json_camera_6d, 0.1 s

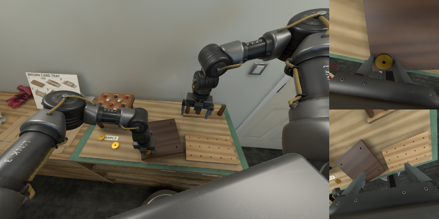R 153 25 588, 0 66 75, 98 17 -14, 110. L -103 242 666, 0 66 75, 100 7 -6, 58. Base. Head -16 49. Camera 743, 0 -66 -75
{"right": {"position": [0.153, 0.025, 0.588], "rotation": [0.222, -0.734, 0.642, 0.975, 0.169, -0.144], "gripper": 0.110}, "left": {"position": [-0.103, 0.242, 0.666], "rotation": [0.093, -0.751, 0.654, 0.996, 0.071, -0.060], "gripper": 0.058}, "base": [0.000, 0.000, 0.000], "head": [-0.277, 0.850]}

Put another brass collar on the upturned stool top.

{"right": {"position": [0.153, 0.025, 0.588], "rotation": [0.222, -0.734, 0.642, 0.975, 0.169, -0.144], "gripper": 0.110}, "left": {"position": [-0.105, 0.236, 0.660], "rotation": [0.092, -0.751, 0.654, 0.996, 0.070, -0.060], "gripper": 0.058}, "base": [0.000, 0.000, 0.000], "head": [-0.276, 0.850]}
